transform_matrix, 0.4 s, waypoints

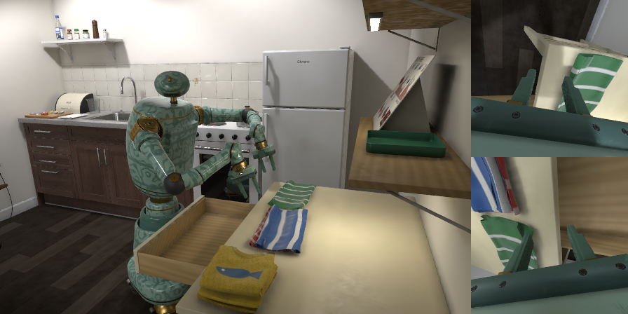R 576 -135 822, 39 8 -92, -91 -14 -39, 55. L 568 165 840, 31 1 -95, 95 1 31, 43. Base. Camera 1041 -1479 1392, -36 89 -27, 93 37 -2
right matrix: 0.157 -0.909 0.386 0.576 -0.987 -0.136 0.080 -0.135 -0.020 -0.394 -0.919 0.822; gripper: 0.055
left matrix: -0.011 0.951 0.308 0.568 1.000 0.008 0.009 0.165 0.006 0.308 -0.951 0.840; gripper: 0.043
base: 0.000 0.000 0.000

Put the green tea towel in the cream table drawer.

right matrix: 0.021 -0.985 0.172 0.655 -1.000 -0.020 0.006 -0.100 -0.002 -0.172 -0.985 0.811
left matrix: -0.012 0.984 0.179 0.669 1.000 0.010 0.011 0.179 0.009 0.179 -0.984 0.811; gripper: 0.046
